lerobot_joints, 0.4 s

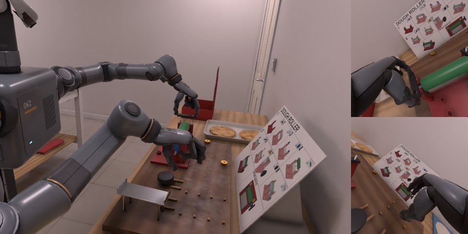R joints 44 59 -47 131 20 -74 68, 581 -96 154, 37 6 -93, 92 14 38, 56, tips 17 10 123, 27 83 125, 6 83 125, -13 41 67. L joints 47 83 -35 118 71 -69 42, 598 284 176, 0 -1 -100, -99 10 -1, 46, tips 16 -3 124, 27 -86 125, 6 -45 65, -13 -42 58. Torso joints 599. Camera 522 -720 509, 3 94 -33, 100 0 7
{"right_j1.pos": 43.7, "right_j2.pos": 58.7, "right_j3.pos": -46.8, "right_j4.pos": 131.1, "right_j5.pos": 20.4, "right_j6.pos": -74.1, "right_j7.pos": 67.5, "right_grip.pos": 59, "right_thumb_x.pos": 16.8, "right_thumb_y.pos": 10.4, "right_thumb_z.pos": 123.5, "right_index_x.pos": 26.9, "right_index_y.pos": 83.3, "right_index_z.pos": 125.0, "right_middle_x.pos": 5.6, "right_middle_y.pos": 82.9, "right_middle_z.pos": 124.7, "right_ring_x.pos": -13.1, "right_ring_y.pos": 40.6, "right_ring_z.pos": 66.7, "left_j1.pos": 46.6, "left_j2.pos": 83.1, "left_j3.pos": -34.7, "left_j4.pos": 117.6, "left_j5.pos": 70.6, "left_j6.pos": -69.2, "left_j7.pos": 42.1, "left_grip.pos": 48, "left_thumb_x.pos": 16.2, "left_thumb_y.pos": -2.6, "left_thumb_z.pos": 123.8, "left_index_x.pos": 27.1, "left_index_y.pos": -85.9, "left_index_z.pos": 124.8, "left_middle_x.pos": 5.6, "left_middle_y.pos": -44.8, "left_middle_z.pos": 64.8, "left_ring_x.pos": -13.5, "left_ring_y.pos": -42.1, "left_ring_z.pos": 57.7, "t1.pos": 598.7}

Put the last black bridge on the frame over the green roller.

{"right_j1.pos": 46.5, "right_j2.pos": 52.6, "right_j3.pos": -50.0, "right_j4.pos": 124.6, "right_j5.pos": 16.0, "right_j6.pos": -69.6, "right_j7.pos": 66.7, "right_grip.pos": 48, "right_thumb_x.pos": 16.8, "right_thumb_y.pos": 15.4, "right_thumb_z.pos": 123.5, "right_index_x.pos": 26.9, "right_index_y.pos": 79.3, "right_index_z.pos": 125.0, "right_middle_x.pos": 5.6, "right_middle_y.pos": 77.9, "right_middle_z.pos": 124.7, "right_ring_x.pos": -13.2, "right_ring_y.pos": 40.6, "right_ring_z.pos": 66.8, "left_j1.pos": 46.9, "left_j2.pos": 82.0, "left_j3.pos": -35.6, "left_j4.pos": 117.0, "left_j5.pos": 69.4, "left_j6.pos": -69.8, "left_j7.pos": 42.5, "left_grip.pos": 33, "left_thumb_x.pos": 16.6, "left_thumb_y.pos": -9.6, "left_thumb_z.pos": 123.5, "left_index_x.pos": 26.2, "left_index_y.pos": -78.9, "left_index_z.pos": 124.7, "left_middle_x.pos": 5.6, "left_middle_y.pos": -44.8, "left_middle_z.pos": 64.7, "left_ring_x.pos": -13.3, "left_ring_y.pos": -42.1, "left_ring_z.pos": 57.6, "t1.pos": 598.7}
